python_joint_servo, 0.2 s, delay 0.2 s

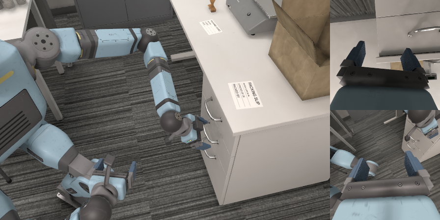R joints 47 9 -54 99 -83 68 -48, 462 134 268, -39 84 -37, 91 42 0, 90. L joints 48 62 -67 111 -158 87 -99, 584 461 128, 48 51 -71, -56 80 20, 90. Torso joints 100. Camera 841 -119 1001, -39 53 -75, 84 54 -5
right.servo_j([0.815, 0.164, -0.947, 1.726, -1.450, 1.182, -0.839])
right.gripper.move(0.090)
left.servo_j([0.837, 1.078, -1.171, 1.932, -2.751, 1.524, -1.732])
left.gripper.move(0.090)
torso.move(0.100)

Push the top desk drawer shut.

finish()
